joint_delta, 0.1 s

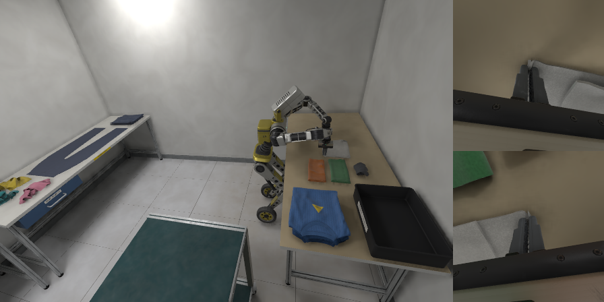R joints 109 17 -119 96 -73 66 -15, 433 -48 816, 1 0 -100, -100 8 -1, 4. L joints 109 38 -121 100 -78 69 140, 456 179 816, 1 0 -100, 100 -9 1, 5. Torso joints 298. Base. Camera 148 -1687 1913, -29 79 -54, 96 26 -13

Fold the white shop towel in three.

R496499498497500500498502 L498500498499500500499502 B500500500
